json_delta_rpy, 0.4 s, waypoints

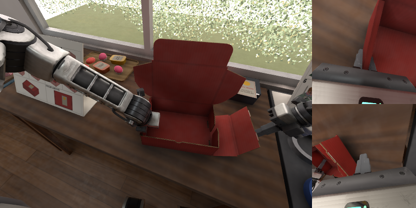R 409 -317 60, 2 44 -90, -22 -87 -44, 0. L 412 93 19, 37 -1 -93, -2 -100 0, 10. Base. Head 8 50. Camera 114 11 502, 64 9 -76, 15 -99 0

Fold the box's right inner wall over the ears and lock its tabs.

{"right": {"position": {"x": 1.8, "y": 46.1, "z": -37.7}, "rotation": {"roll": 1.7, "pitch": -4.4, "yaw": 8.3}}, "left": {"position": {"x": 1.0, "y": -0.7, "z": -19.1}, "rotation": {"roll": -0.4, "pitch": -1.2, "yaw": 0.0}, "grip": 0.08}, "base": {"forward": 0.1, "left": 0.0, "turn_left": 0.0}}
